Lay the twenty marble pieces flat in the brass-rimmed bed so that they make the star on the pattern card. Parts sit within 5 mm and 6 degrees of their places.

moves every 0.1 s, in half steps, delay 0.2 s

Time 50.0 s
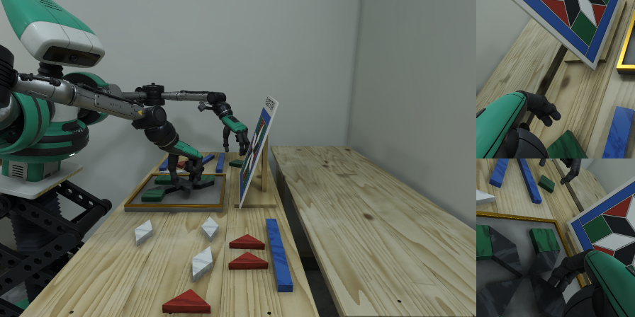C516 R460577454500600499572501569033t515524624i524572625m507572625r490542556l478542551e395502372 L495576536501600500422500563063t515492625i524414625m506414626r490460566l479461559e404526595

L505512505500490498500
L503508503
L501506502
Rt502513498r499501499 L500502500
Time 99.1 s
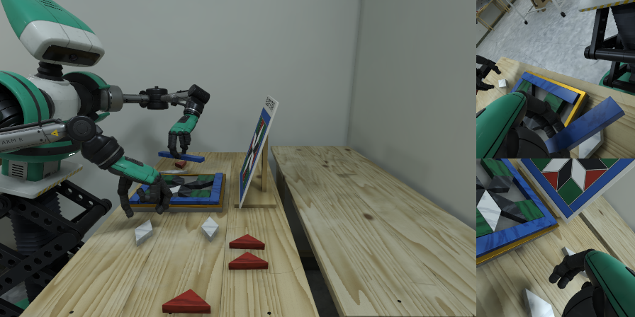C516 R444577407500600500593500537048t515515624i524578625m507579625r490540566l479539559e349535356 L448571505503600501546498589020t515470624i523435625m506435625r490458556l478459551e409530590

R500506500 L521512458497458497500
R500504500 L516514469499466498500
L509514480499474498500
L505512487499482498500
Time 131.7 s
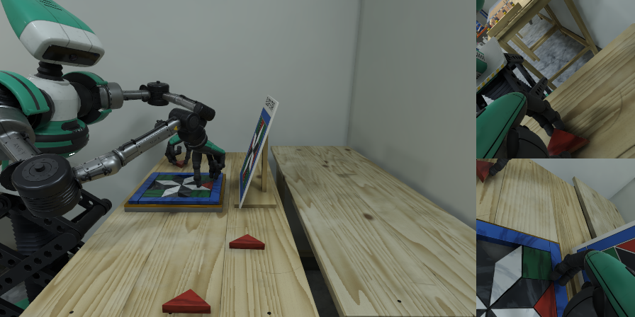C516 R474578465502600501550499586062t515506624i523583625m506584625r490541566l478539560e407553386 L441585535501600501599499489027t515473624i524432625m506432625r490460559l479460554e410524588

R516460446t500503500i500497500m500497500 L506470475500470502500
R523466419500496502500t500505500i500495500m500495500 L510470461499460504500t501487497r500499499l500499499
R525476401500496502500t500505500i500495500m500495500 L511472449497452503500i499506499m500507498
R526492397500494502500t500505500i500495500m500495500 L513474441497446503500r499499499e506492493
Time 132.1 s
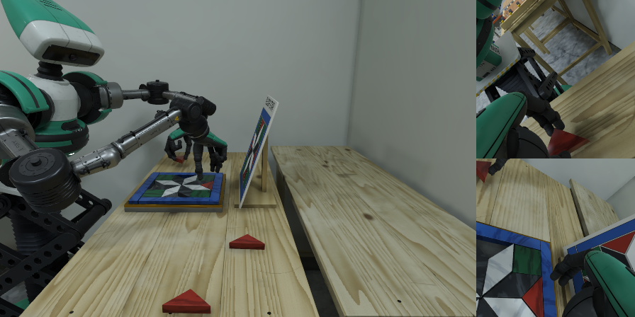C516 R476571459501600501549499587058t515510624i523583625m506583625r490541566l478539560e407550384 L442580532500600500600500503027t515473624i524432625m506432625r490459558l479459552e411523588

R526504406t500504500i500496500m500496500 L514476439497444503500i499506498m500508497r499499499e506490493
R522514421498496501500t500501500i500499500m500499500 L515480436497444503500e509494490
R515520440t500506499i500497499m500497499r500500498l501500499 L515484434497444503500e506498493
R510524461500498502500t499500500i500499500m500499500r500499500l501500500 L515488434499444504500e503498495
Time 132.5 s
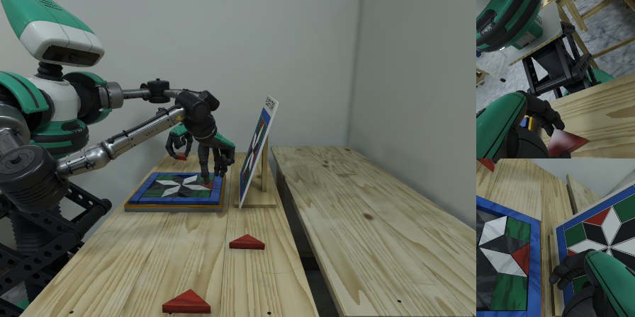C516 R482568439500600501546499589045t515516624i523576625m506576625r490541566l478539560e404548379 L445575521498600499592502539026t515473624i524432625m507432625r490458556l478458551e412521586

R506524477500498502500t500505500i500497500m500497500r500500499l500500499 L515490436499444506500e503498495
R503516488t500499500i500501500m500501500r500500501l500500501 L515492434499444506500e503496495
R501512496i500501500m500501500 L515496434499444504500e503498497
R500506498t500498500 L515500436499444504500e503496497
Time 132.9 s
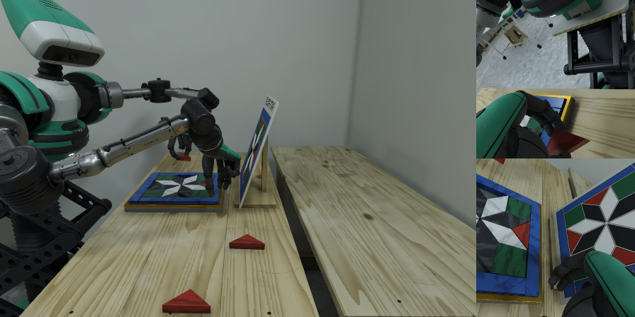C516 R484573430499600500545500589040t515519624i523574625m506574625r490540566l479539559e402548378 L448572507496600497570505571026t515473624i524432625m507432625r490458556l478458551e414521585

R500504500 L514502438499444504500e503494495
L512506445499448504500e500492498
L510510453499454504500e500492498
L509514465499460504500
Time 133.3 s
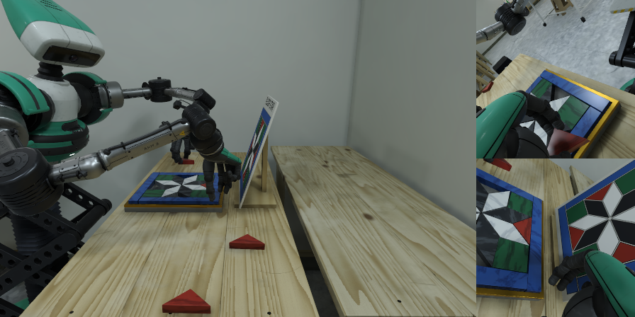C516 R484575429499600500545501589042t515518624i523575625m506575625r490540566l479539560e402549378 L451572493493600495536507593026t515473624i524432625m507432625r490458556l478458551e415520583

L506514475500468502500
L504514485500476502500
L501512490500484500500
L500510494500492500500
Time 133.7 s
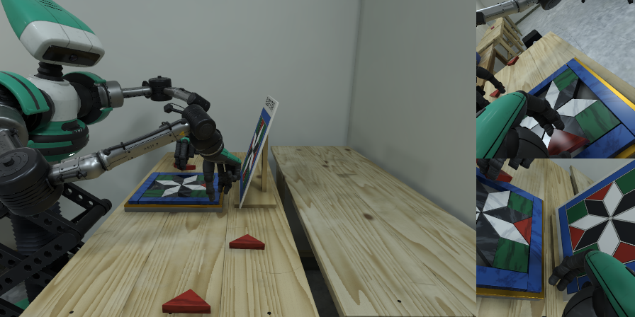C516 R484575429499600500545501589042t515518624i523575625m506575625r490540566l479539560e402549378 L453574485492599493508508599026t515473624i524432625m507432625r490458556l478458551e415519582

L500506498500496500500
L500504500
L500502500
hold
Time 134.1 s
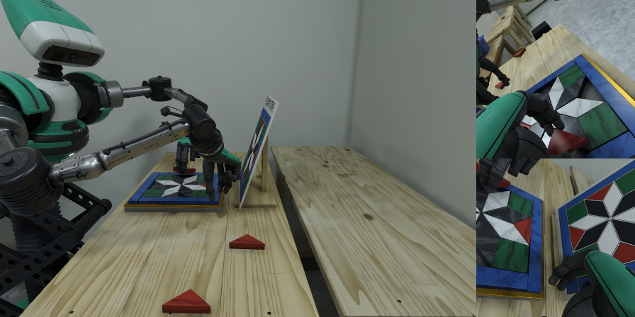C516 R484575429499600500545501589042t515518624i523575625m506575625r490540566l479539560e402549378 L453576484492599492500508600026t515473624i524432625m507432625r490458556l478458551e415519582

hold
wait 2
R499498504 L497500503 B500499500
R498498508 L496500507 B501497500
R498498510 L498498510 B501495500
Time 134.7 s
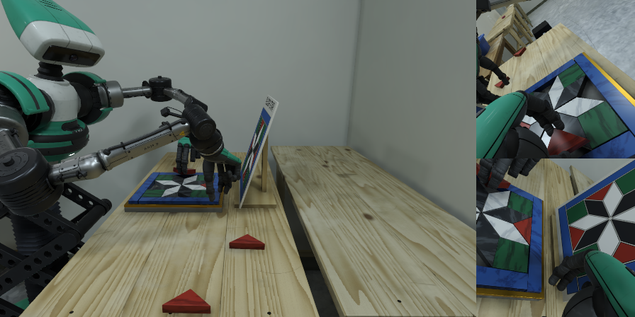C516 R484575429499600500545501589042t515518624i523575625m506575625r490540566l479539560e402549378 L453577484492599492500508600026t515473624i524432625m507432625r490458556l478458551e415519582

R497500512 L499498512 B502493500
R494500515 L496498515 B502492500
R493500519 L493498519 B503491500
R494500523 L495500521t501486496i499505499r500499500 B503490500
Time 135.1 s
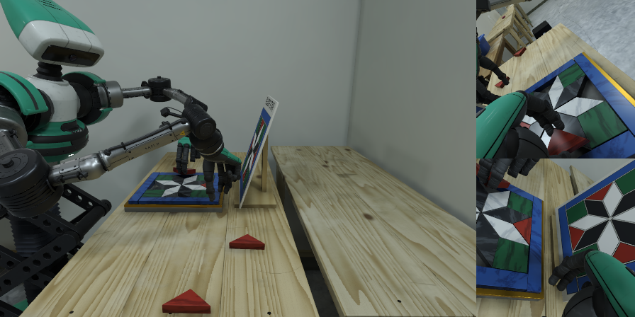C516 R484575429499600500545501589042t515518624i523575625m506575625r490540566l479539560e403549377 L453577484492599492500508600026t515473624i524432625m507432625r490458556l478458551e414519582

R494498525 L494500523 B503488500
R494500525 L494500525e482496520 B503487500
R493500527 L491498527e483494518 B503486500
R493500529 L492498531 B504485500
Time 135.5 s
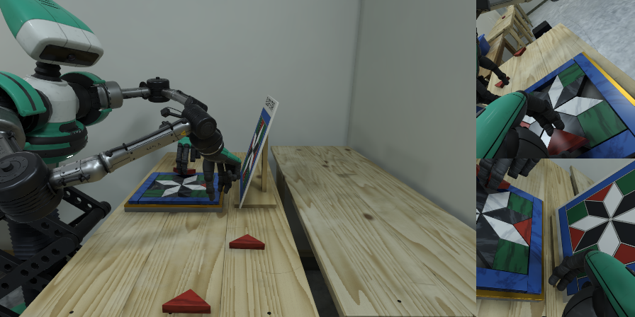C516 R484575430499600499545501589042t515518624i523575625m506575625r490540566l479539560e405549373 L453577484492599492500508600026t516473624i524432625m507432625r490457556l478458551e413520581

R492498533 L492500533 B504484500
R492498533 L492498533 B504484500
R492500533 L492500533 B504483500
R490498532 L492498533 B505483500
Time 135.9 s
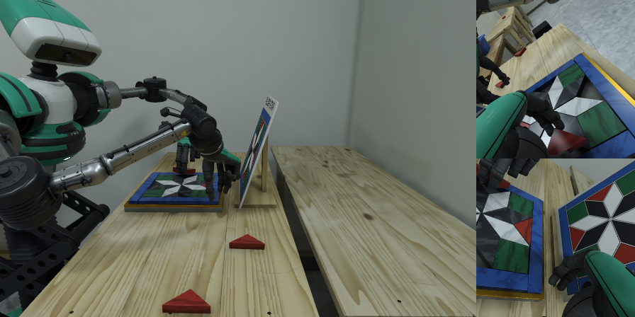C516 R484575430499600499545501589042t515518624i523575625m506575625r490540566l479539560e407550369 L453577484492599492500508600026t516473624i524432625m507432625r490457556l478458551e410519579

R492498533 L492500533 B505483500
R493500533 L492500533 B504483500
R491500535 L492500533 B504483500
R490498532 L492496531 B504484500
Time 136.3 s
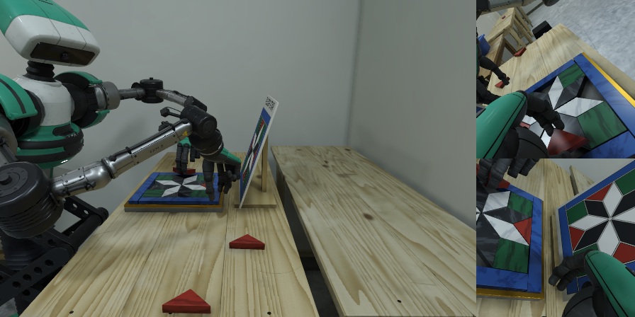C516 R485575429499600499545501589042t515518624i523575625m506575625r490540566l479539560e410551364 L453577484492599492500508600026t516473624i524432625m507432625r490457556l478458551e407520577

R492498531e507498506 L492498531 B504485500
R492500531 L494500531e480496513 B504485500
R493498527 L493500527 B504486500
R494498525 L494498523 B503487500
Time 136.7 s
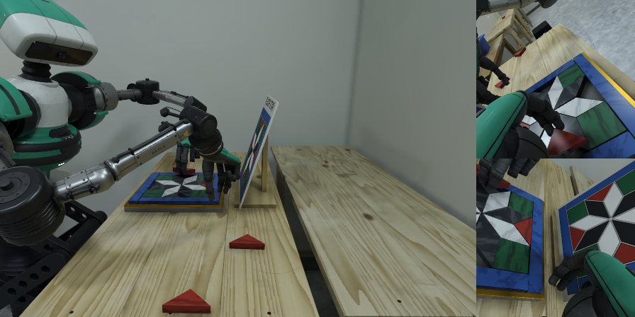C516 R484575430499600499545501589042t515518624i523575625m506575625r490540566l479539560e413551359 L453577484492599492500508600026t516473624i524432625m507432625r490457556l478458551e404521574

R494500523 L492500523 B503489500
R495498521 L494498523 B503490500
R496498517 L495498519 B502491500
R496500515 L497500514 B502492500
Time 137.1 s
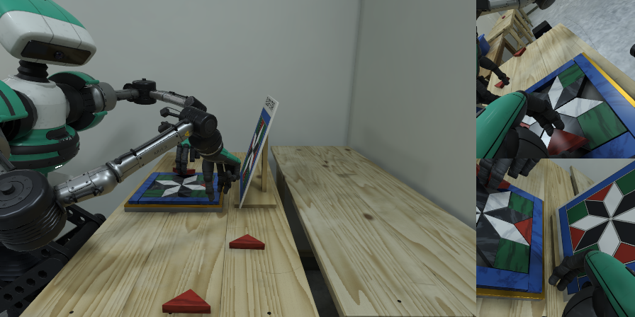C516 R484575429499600500545501589042t515518624i523575625m506575625r490540566l479539560e416551355 L453577484492599492500508600026t516473624i524432625m507432625r490457556l478458551e401521571

R495498511 L496498509 B502494500
R498498510 L498498508 B501496500
R499500506 L500500508
B500499500
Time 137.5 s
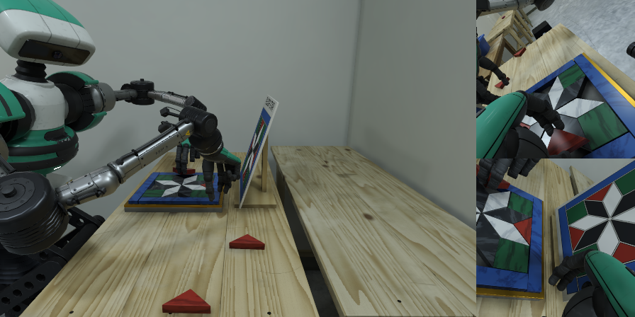C516 R485575429499600500545501589042t515518624i523575625m506575625r490540566l479539560e418552354 L453577484492599492500508600026t516473624i524432625m507432625r490457556l478458551e400522569

hold
hold
hold
hold
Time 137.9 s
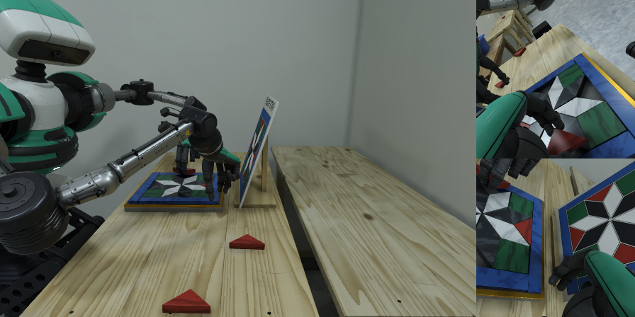C516 R484575429499600499545501589042t515518624i523575625m506575625r490540566l479539560e418552353 L453577484492599492500508600026t516473624i524432625m507432625r490457556l478458551e399522569

R500496500
R501488496500498500500 L500500502500498498500
R504476491500496500500 L499500504500498494500
R511470474500490500500 L499500504
R520470456500486500500 L500502502
